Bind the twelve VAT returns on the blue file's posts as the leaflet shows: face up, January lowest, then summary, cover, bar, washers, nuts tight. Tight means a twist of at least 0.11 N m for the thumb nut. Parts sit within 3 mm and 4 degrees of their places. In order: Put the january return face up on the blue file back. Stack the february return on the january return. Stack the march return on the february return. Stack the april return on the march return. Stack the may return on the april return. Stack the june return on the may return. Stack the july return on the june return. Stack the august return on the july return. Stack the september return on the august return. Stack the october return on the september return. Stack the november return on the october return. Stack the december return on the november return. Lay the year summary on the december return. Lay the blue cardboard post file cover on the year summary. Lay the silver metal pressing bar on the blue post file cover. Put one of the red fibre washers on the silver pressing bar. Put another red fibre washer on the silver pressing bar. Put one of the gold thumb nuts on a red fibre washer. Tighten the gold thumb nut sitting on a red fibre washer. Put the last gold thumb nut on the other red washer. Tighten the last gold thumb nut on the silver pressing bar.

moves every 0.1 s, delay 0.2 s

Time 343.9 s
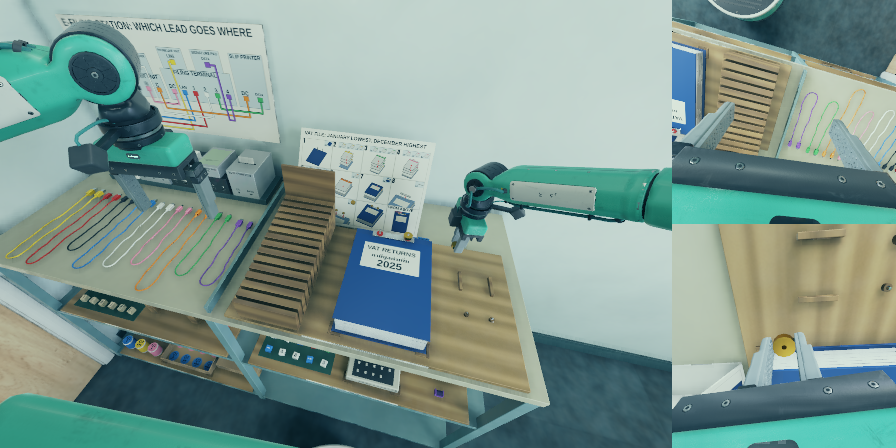C545 R580648373500600500492500400025e623553301 L434580333500600501401500515110e354544290

R465492507500482501500
R466493507500482501500
R466492507501482500500
R466492507501482500500
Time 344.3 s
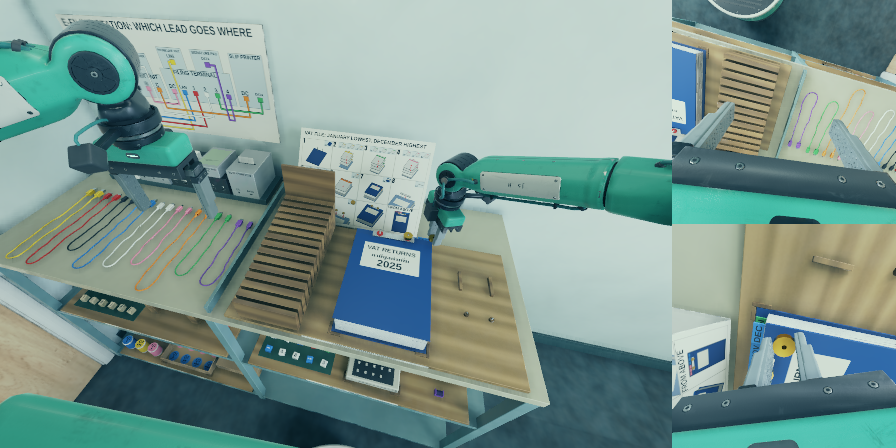C545 R565645377500600500519500402025e614553307 L434579333500600501401500515110e354544290

R466492507500482500500
R466492507500482500500
R466492507501482500500
R466493506501483500500
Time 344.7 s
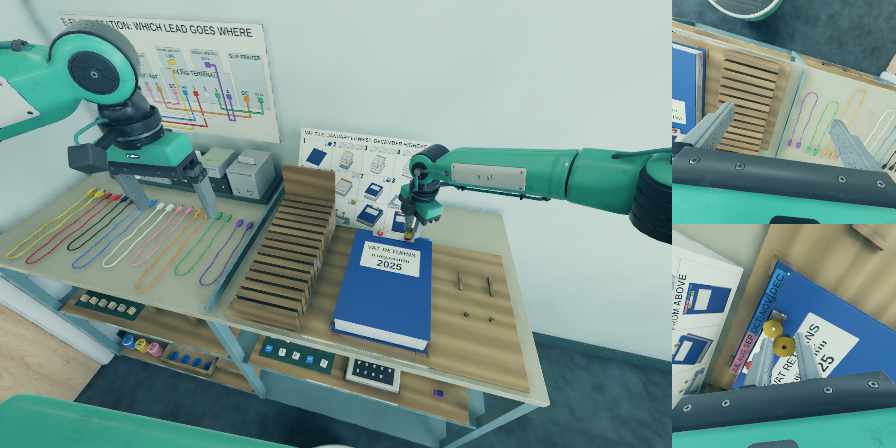C545 R549642380500600500545500411025e604554312 L434580333500600501401500514110e354544290

R468500506500485500500
R472508506500488500500
R481513504501493500500
R490514501501497501500
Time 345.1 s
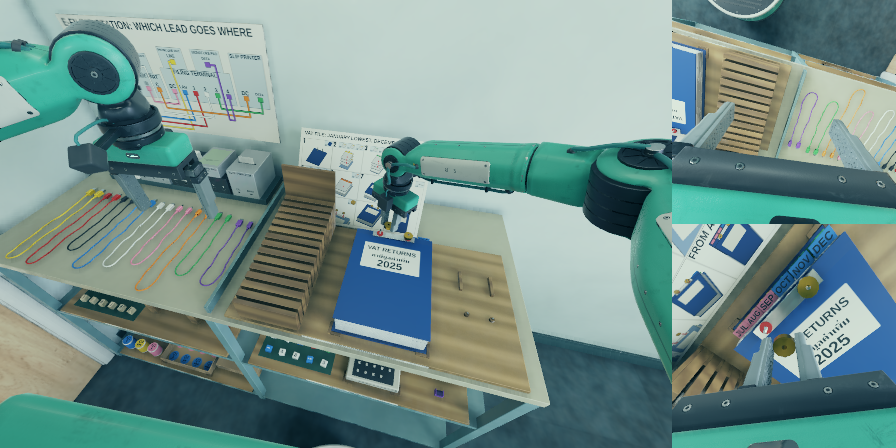C545 R535641384500600500566500425025e592556317 L434580333500600501401500514110e354544290

R497508499
R501502499500500500500
hold
hold
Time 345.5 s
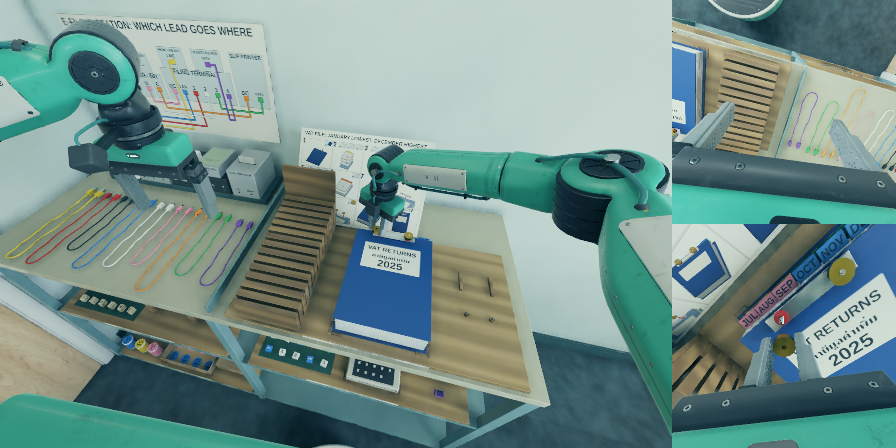C545 R529646385500600500571500430025e587560319 L434580333500600501401500514110e354544290

R504499502
R508499506
R510500507
R509500507
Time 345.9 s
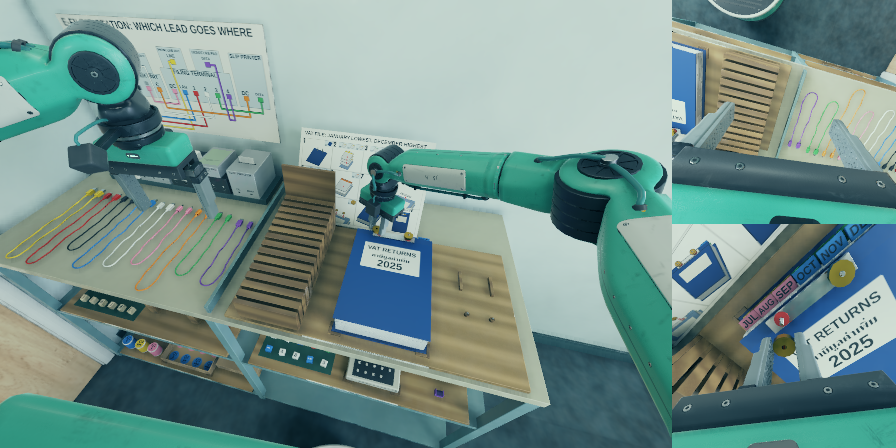C545 R529646386500600500571500430025e586560319 L434580333500600501401500515110e354544290

R505502503
R502505500
R501506499
R501506499
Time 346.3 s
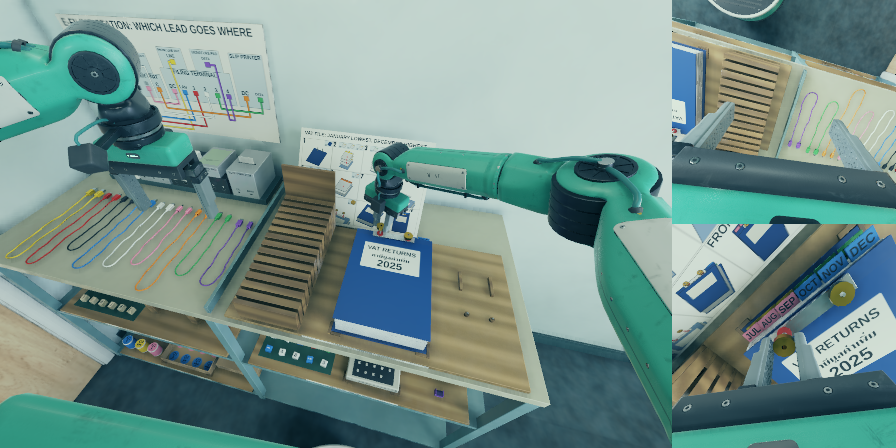C545 R532647389500600500571500430025e586562319 L434580333500600501401500515110e354544290

R500506498
R500504499
R500501499
hold
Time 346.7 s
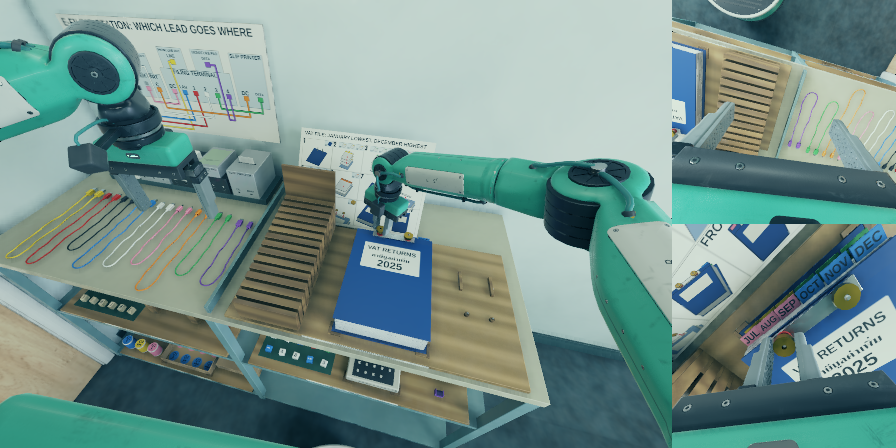C545 R533650389500600500571500430025e585564319 L434580333500600501401500514110e354544290

hold
R500500499500520500500
R500500499500539501500e495496501
R500500499500546501500
